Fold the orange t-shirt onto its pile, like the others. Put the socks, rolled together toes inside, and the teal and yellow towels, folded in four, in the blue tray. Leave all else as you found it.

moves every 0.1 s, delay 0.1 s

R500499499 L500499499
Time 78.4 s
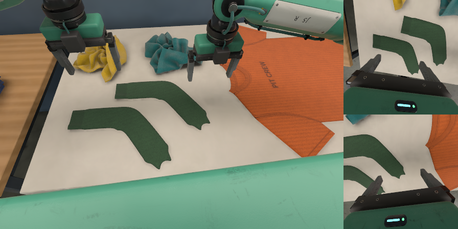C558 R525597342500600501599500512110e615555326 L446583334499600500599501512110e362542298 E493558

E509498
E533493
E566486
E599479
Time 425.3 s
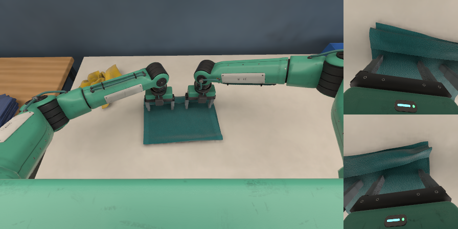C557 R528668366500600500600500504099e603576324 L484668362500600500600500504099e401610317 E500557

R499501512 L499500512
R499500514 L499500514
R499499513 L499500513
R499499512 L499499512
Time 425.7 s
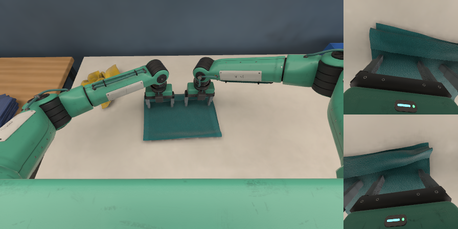C557 R527668371500600500600500504099e600577325 L483669367500600500600500504099e403609318 E500557

R499500511 L499499511
R500500511 L499499511
R500499511 L499499512
R500499512 L499499512
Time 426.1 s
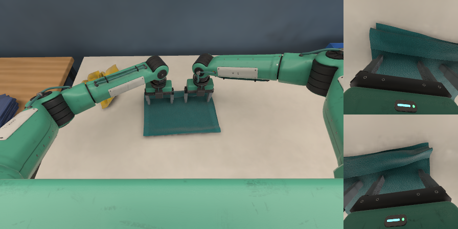C557 R527668376500600500600500504099e598577326 L483669372500600500600500504099e405608320 E500557

R499499511e492499503 L499499511
R499499506e493499503 L500499506
hold
hold
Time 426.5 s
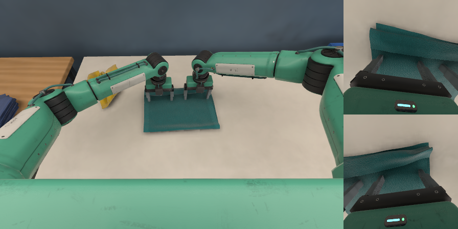C557 R527668380500600500600500504099e595577327 L483669376500600500600500504099e407607321 E500557

R500498500 L500498500
R500496501 L500496501
R500496505 L499496505e504494505
R500498509 L499498508
R499499510 L499499510
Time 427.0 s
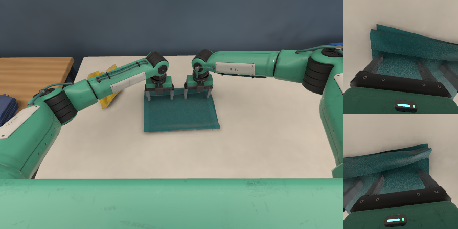C557 R527667381500600500600500504099e595577328 L483668377500600500600500504099e408606322 E500557

R499499510 L500499510
R499499510 L499499510
R500499510 L500499510
R500499510 L500499510
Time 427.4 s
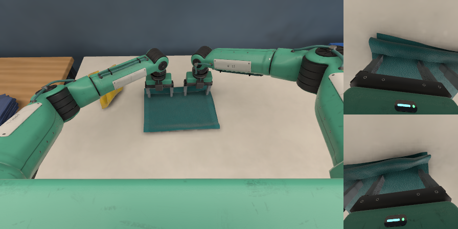C557 R527667386500600500600500504099e592577329 L483668382500600500600500504099e410605323 E500557

R499499511 L499499510
R499499511 L499499510
R499499510 L499499509
R500499505 L500499506
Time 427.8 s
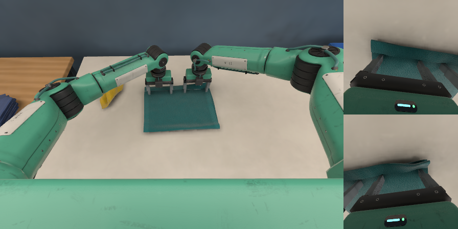C557 R527667391500600500600500504099e588578330 L483668387500600500600500504099e413603324 E500557

hold
R500499499
hold
hold
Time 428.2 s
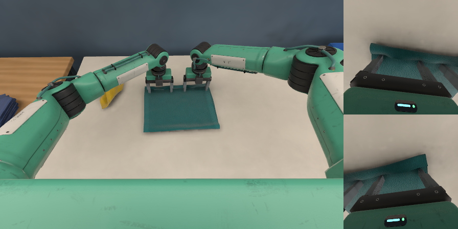C557 R527667392500600500600500504099e587578330 L483668389500600500600500504099e414603325 E500557

L499499499
hold
hold
hold
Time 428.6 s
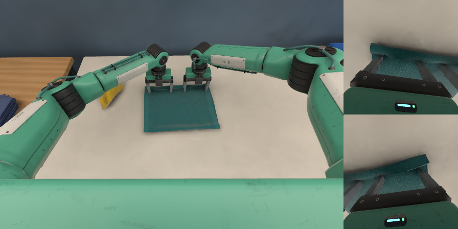C557 R527667393500600500600500504099e587578330 L483668389500600500600500504099e414603325 E500557

hold
hold
hold
hold
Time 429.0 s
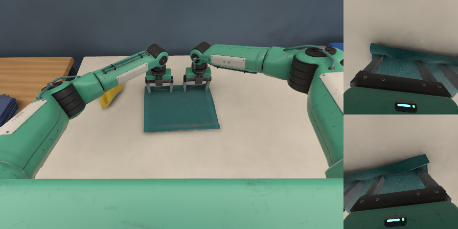C557 R527667392500600500600500504099e587578330 L483668389500600500600500504099e414603325 E500557

hold
hold
hold
R500499504 L500499504
R499499509 L499499509
